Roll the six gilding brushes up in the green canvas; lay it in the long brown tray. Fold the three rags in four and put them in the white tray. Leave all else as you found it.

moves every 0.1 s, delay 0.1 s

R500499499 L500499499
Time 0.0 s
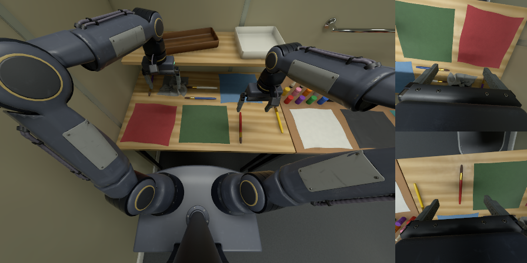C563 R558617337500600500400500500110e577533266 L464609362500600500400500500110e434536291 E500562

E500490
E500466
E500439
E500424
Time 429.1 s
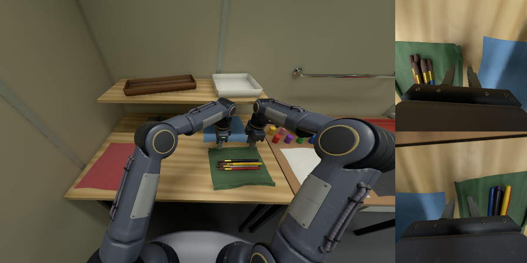C542 R565629364500600500500500400030e572546290 L525630363499600500500500600030e469561310 E500542

R499506499 L499505498
R499506498 L499506498
R499506498 L499506498
R500505499 L499505498
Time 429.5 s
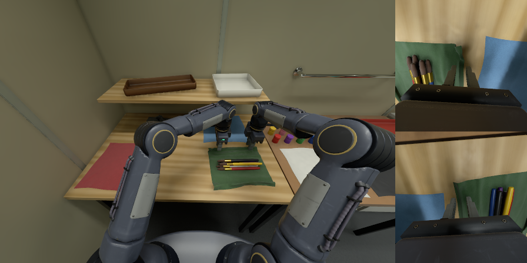C542 R565632364500600500500500400025e572546290 L525632363499600500500500600024e468561310 E500542

R500505499 L499505499
R499504499 L499504499
R499504499 L499504499
R499502499 L499502499
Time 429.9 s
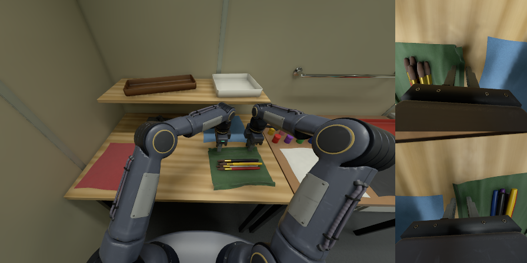C542 R565634364500600500500500400025e572547291 L525634363499600500500500600024e468562310 E500542

R499501499 L499501499
R499500499 L499500499
hold
hold
R499500499500500500497 L500501499500500500497
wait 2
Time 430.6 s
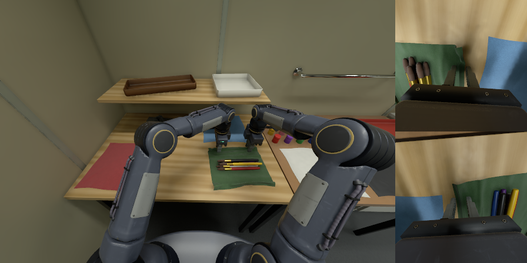C542 R565635364500600500500500400025e572547291 L525635363500600500500500600024e468562310 E500542

hold
R500500500500500500497
L499500500500500500497
R500500499500500500497
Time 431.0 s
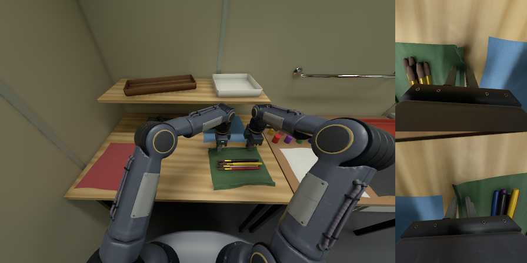C542 R565635364500600500500500400019e572547291 L525635363499600500500500600018e468562310 E500542

L499500500500500499497
R499500499500500500497
L499500499500500500497
R499500499500500500497
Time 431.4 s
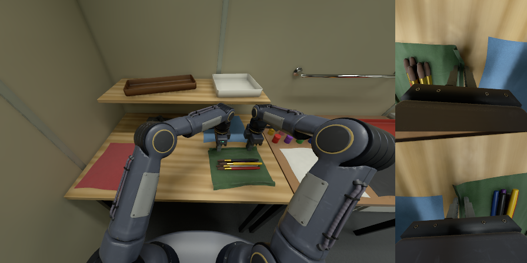C542 R565635364500600500500500400013e572547291 L524635363500600499500501600012e468562311 E500542

L500500499501500500497
R500500499500500500497
L499500499500500500497
R500500499500500499497
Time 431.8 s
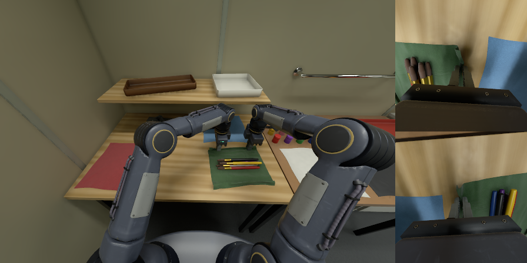C542 R565635364499600500500500400007e573547291 L525635363500600500500500600002e468562310 E500542

L500501500500500500497
R499501499500500500500
hold
L499501499500500500507
hold
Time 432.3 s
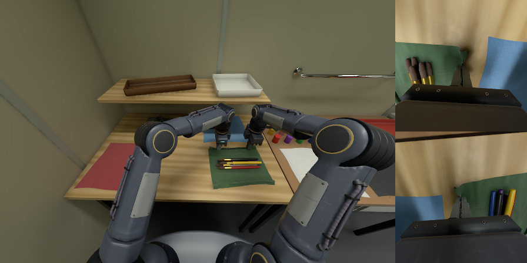C542 R565635364500600500500500400002e572547291 L525635363500600500500500600002e468562311 E500542

hold
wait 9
R499499499 L499499499
R499498498501500500500 L499498499501500500500
R499495498 L500495498502500500500
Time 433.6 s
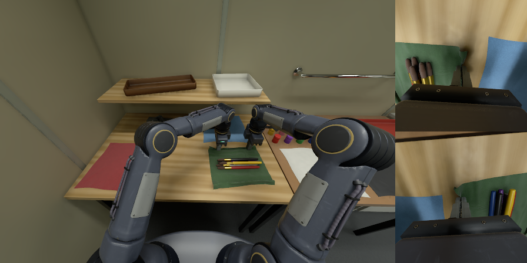C542 R565635364500600500500500400002e572547291 L524635363500600500500500600002e468562310 E500542

R500492497501500500500 L500492497
R499491496502500500500 L499491497502500500500
R499491495 L499491497
R499490495502500500500 L499490496502500500500
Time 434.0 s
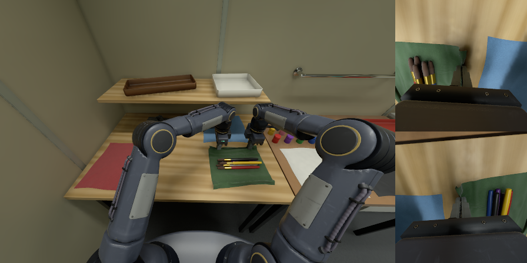C542 R565632363500600502500502400002e573545288 L525632362500600502500498600002e467559308 E500542

R499490495502500500500 L499489496503500500500
R499489494503500500500 L499489494503500500500
R499489494503500500500 L499489493503500500500
R499489493503500500500 L499489492503500500500
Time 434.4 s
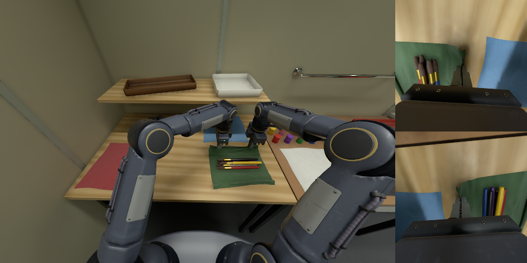C542 R565628361500600506500506400002e573543283 L525628360500600506500494600002e466556305 E500542

R499489493503500500500 L499490492503500500500
R500490492503500500500 L499490492503500500500
R500491491503500500500 L499491491503500500500
R499492490503500500500 L499492490504500500500
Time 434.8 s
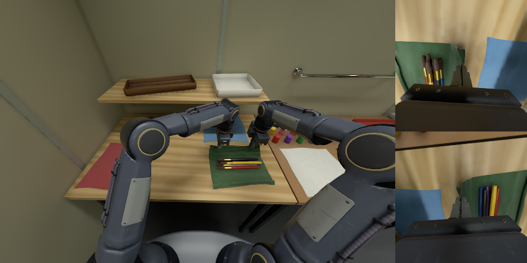C542 R565624358500599510500510401002e574540277 L525624357500599511500489599002e464552301 E500542

R499492489504500500500 L499493489504500500500
R499493489504500499500 L500493489504500499500
R499493488504500499500 L500493488504500500500
R499493488505500500500 L499494487504500500500
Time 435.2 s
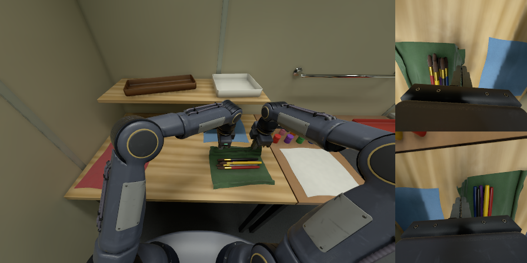C542 R565621354500599516500516401002e574538269 L525621353500599516500484599002e463548297 E500542

R500494487505500500500 L499495487504500500500
R500495488504500500500 L499496488504500500500
R499496488504500500500 L499497489504500500500
R499498488504500500500 L500498489504500500500
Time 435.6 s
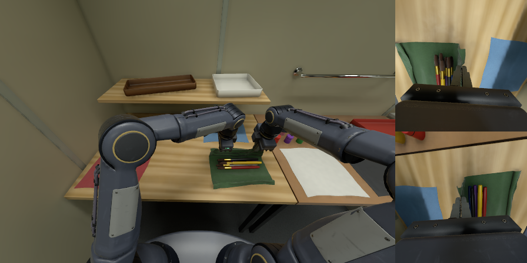C542 R565619349500597522500522403002e575536261 L524619348500597522500478597002e461544292 E500542

R499499489504500500500 L499499489504500500500
R500501489504500500500 L499501489504500500500
R500501489504500500500 L499501489504500500500
R499501489504500500500 L499502489504500500500
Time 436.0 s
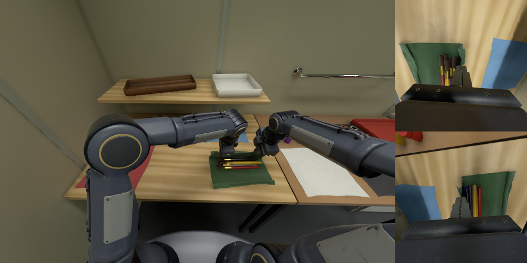C542 R565619344500596528500528404002e575536254 L525619344500596528500472596002e460541288 E500542

R499502489504500500500 L499502490504500500500
R499503490504500500500 L500502491504500500500
R500502492503500500500 L499503491503500500500
R500503493503500500500 L499504492503500500500
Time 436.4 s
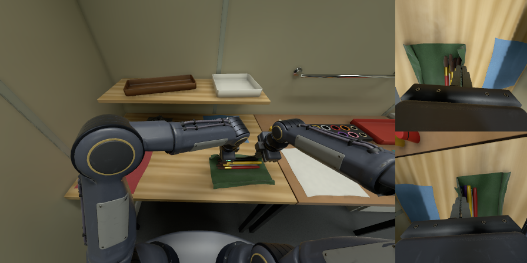C542 R565620340500594534500534406002e576536248 L525620340500594534500466594002e459540285 E500542

R499504493503500500500 L499504493504500500500
R499504493504500500500 L500504494504500500500
R499504493504500500500 L499504494503500500500
R499505494503500500500 L499504495503500499500
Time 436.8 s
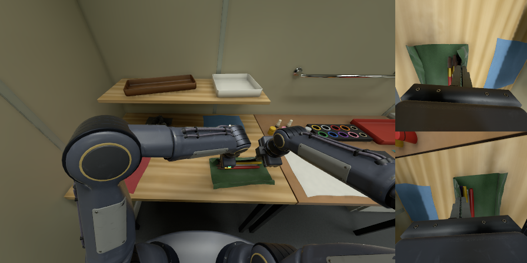C542 R565622337500592538500538408002e576536244 L525623337499592538500462592002e460539282 E500542

R499505495502500500500 L499505495
R499504496502500500500 L500505495502500500500
R499504496502500500500 L499504496502500500500
R500503497 L499504497502500500500
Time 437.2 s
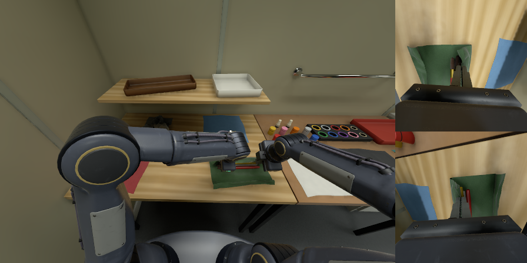C542 R565625336500591541500541409002e575536242 L525625336500591541500459591002e460538281 E500542

R499503497501500499500 L499503497
R499503498502500499500 L500503497501500500500
R499502498 L499502498
L499501499501500500500
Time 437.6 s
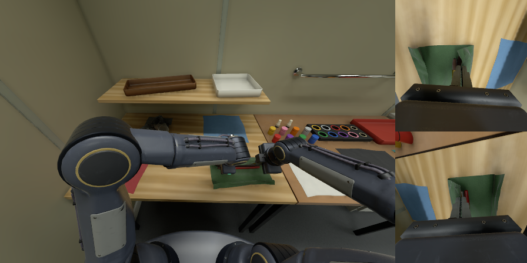C542 R565626335500590543500543410002e575536241 L525626335500590543500457590002e461538280 E500542

R500500499 L499500499
hold
hold
hold
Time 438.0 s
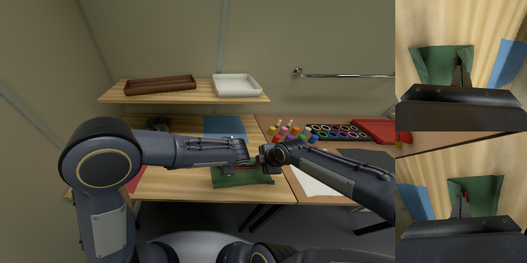C542 R565627335500590544500544410002e575536241 L525627335500590543500457590002e461538280 E500542

R499499499500500500511 L499500499500500500511
hold
hold
hold
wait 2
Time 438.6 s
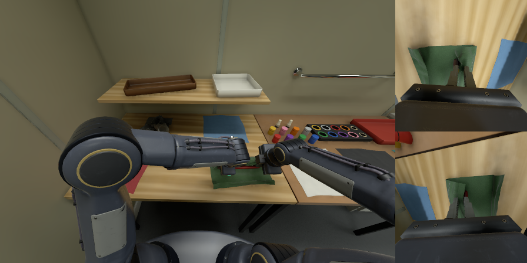C542 R565627335500590543500543410013e575536242 L524627335500590543500457590013e461538280 E500542

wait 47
R499500498 L499499498
R499501497 L499500497
R499501496 L500501496
R500501496 L500501495
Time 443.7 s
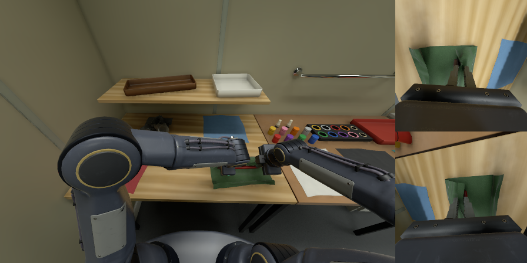C542 R565627335500590543500543410013e575536241 L524627334500590543500457590013e461538280 E500542

R500502495499500500500 L499502495499500500500
R499502495 L499502495
R499502495 L499502496
R499502495499500500500 L499502495499500500500
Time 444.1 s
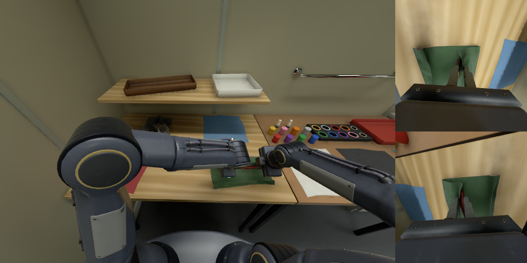C542 R565628333500591543500543409013e575536240 L524628332500591542500458591013e461538280 E500542

R499502496498500500500 L499502495498500500500
R499502496497500500500 L499502496498500500500
R500502496 L499502496497500500500
R500502496498500500500 L499502495497500500500
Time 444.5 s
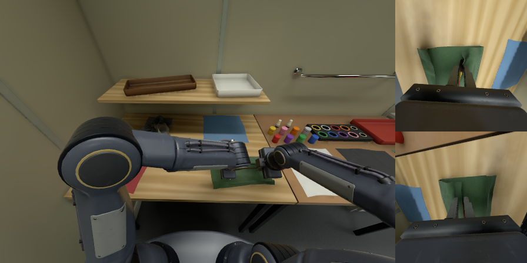C542 R565629331500592540500540408013e575536241 L524629331500592540500460592013e461538281 E500542

R499503495497500500500 L500502495497500500500
R499502495496500500500 L500503496497500500500
R499502496495500500500 L499503496496500500500
R499502496495500500500 L499502496495500499500
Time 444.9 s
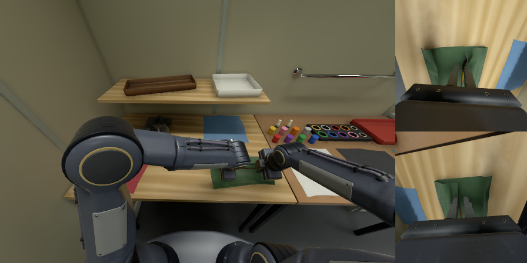C542 R565631330500594535500535406013e575536243 L525631329499594535500465594013e461539282 E500542

R499503496494500500500 L499502496494500499500
R499502496494500500500 L499502495494500500500
R499502496492500500500 L499503495492500500500
R499502495491500500500 L499503496491500500500
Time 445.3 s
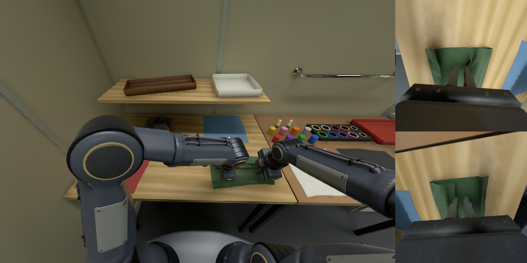C542 R565632328500596526500526404013e576536247 L524632328500596527500473596013e460540285 E500542

R499502495492500499500 L500502496491500500500
R499502494492500499500 L500501494492500500500
R500501494493500500500 L499501494493500500500
R500500494493500500500 L499501493493500500500
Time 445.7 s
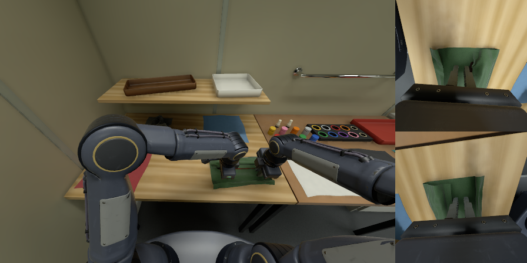C542 R565633326500599514500514401013e576536251 L525633326500599514500486599013e460542289 E500542

R500499493494500500500 L500500493494500500500
R499499492494500500500 L499499493494500500500
R499498492494500500500 L499498492494500500500
R499497493495500500500 L499497492495500500500
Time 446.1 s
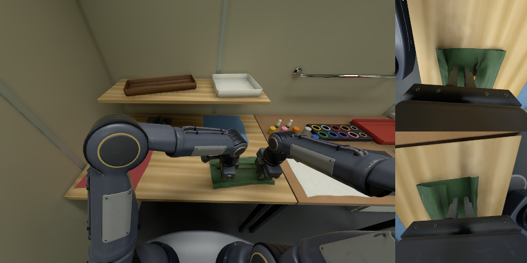C542 R565633323500600505500505400013e576536253 L524633323500600505500495600013e459543291 E500542

R499496492496500500500 L500496492496500499500
R499495492 L499495492
R499493493 L499494493499500500500
R499493493 L499493493
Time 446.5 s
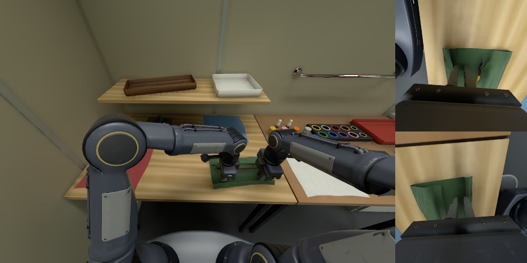C542 R565632321500600500500500400013e576536252 L524632320500600500500500600013e458543290 E500542

R500493494 L500493494
R500494495 L499495496
R499496497 L499496497
hold
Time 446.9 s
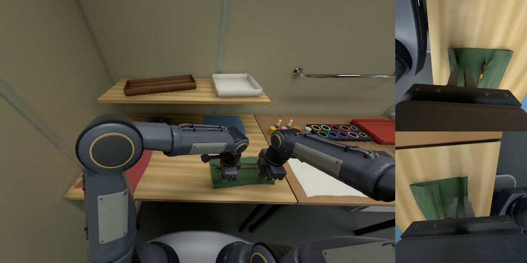C542 R565629319500600500500500400013e576536249 L525630318500600500500500600013e458542289 E500542

R499499499
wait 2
R500499498500500500511 L499499497500500500515
R500500496 L499500494
R499502494 L500501492
